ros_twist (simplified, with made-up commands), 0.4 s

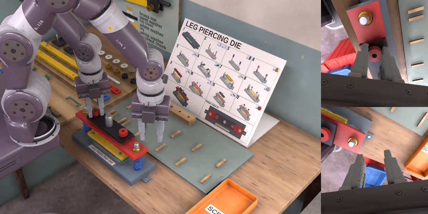R 289 -397 172, -1 0 -100, 58 -81 0, 36. L 279 -158 128, 0 -1 -100, 89 -46 0, 24. Base. Camera -305 -1026 934, 56 56 -61, 70 -71 0

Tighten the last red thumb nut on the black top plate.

right_twist: {linear: {x: 0.000, y: 0.000, z: 0.000}, angular: {x: 0.00, y: 0.00, z: 0.00}}
right_gripper: {position: 0.036}
left_twist: {linear: {x: -0.002, y: 0.000, z: 0.000}, angular: {x: -0.01, y: -0.02, z: -2.02}}
left_gripper: {position: 0.000}
cmd_vel: {linear: {x: 0.000, y: 0.000}, angular: {z: 0.000}}
